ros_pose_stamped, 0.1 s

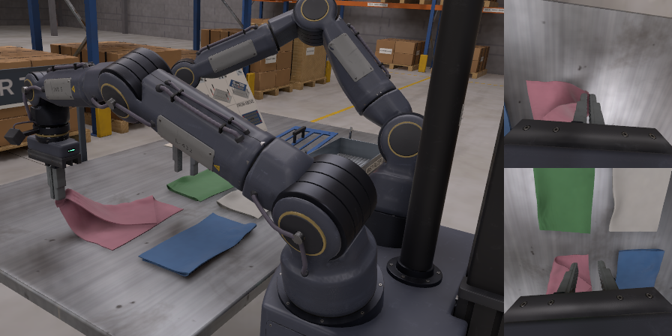R 544 -85 107, 0 0 -100, -100 -9 0, 35. L 680 172 87, -1 0 -100, 100 2 -1, 4. Base. Camera -159 743 491, 50 -80 -33, -84 -54 5
right_pose: {position: {x: 0.5437, y: -0.0849, z: 0.1068}, orientation: {x: 0.738, y: -0.674, z: -0.001, w: 0.002}}
right_gripper: {position: 0.0350}
left_pose: {position: {x: 0.6799, y: 0.1725, z: 0.0874}, orientation: {x: -0.702, y: -0.713, z: 0.001, w: 0.002}}
left_gripper: {position: 0.0037}
base: {forward: 0.0000, left: 0.0000, turn_left: 0.000}

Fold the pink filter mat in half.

right_pose: {position: {x: 0.5439, y: -0.0849, z: 0.1067}, orientation: {x: 0.738, y: -0.674, z: -0.001, w: 0.001}}
left_pose: {position: {x: 0.6854, y: 0.1721, z: 0.0744}, orientation: {x: -0.702, y: -0.713, z: 0.000, w: 0.002}}
left_gripper: {position: 0.0000}
base: {forward: 0.0000, left: -0.0001, turn_left: 0.000}
